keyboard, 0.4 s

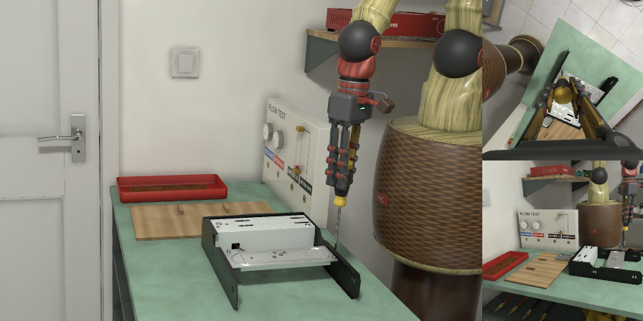R 234 371 1222, -1 100 1, -68 0 -73, 31. Camera 620, 1 27 96, 100 -5 0

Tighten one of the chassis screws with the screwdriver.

> f1 s3 q46 x9
